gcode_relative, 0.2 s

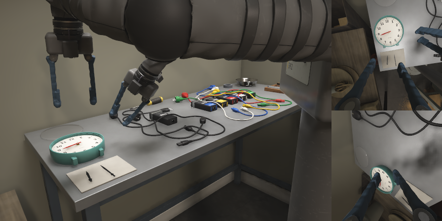R 617 -43 110, 58 -10 -81, -79 15 -59, 39. L 665 135 214, 11 -10 -99, -86 -50 -5, 69. Camera 326 694 361, 18 -94 -29, -98 -17 -4

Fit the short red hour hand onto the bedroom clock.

M2
